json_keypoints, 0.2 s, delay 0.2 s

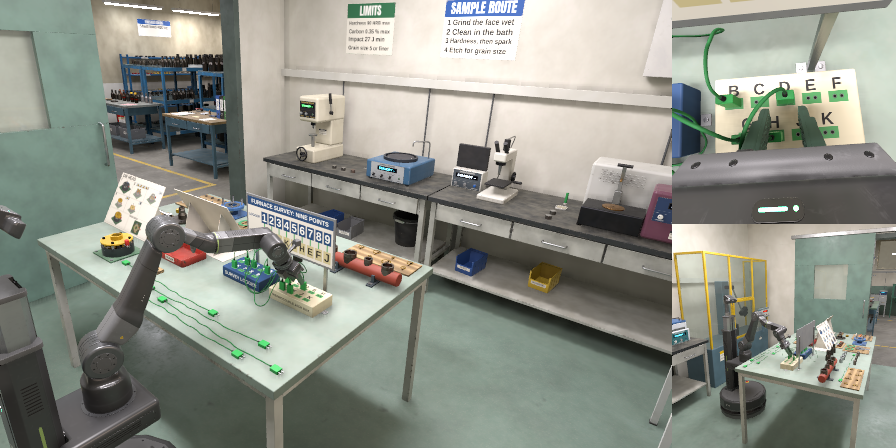R 736 -215 105, 56 1 -83, 3 -100 1, 34. Base. Camera -378 -1280 948, 73 58 -36, 63 -77 4
{"arm": {"points": [668.1, -216.8, 203.8, 734.6, -188.3, 104.3, 736.5, -242.1, 104.8]}, "base": [0.0, 0.0, 0.000]}

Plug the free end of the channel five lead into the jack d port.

{"arm": {"points": [617.7, -173.1, 252.4, 659.7, -155.6, 138.2, 672.7, -207.0, 147.8]}}
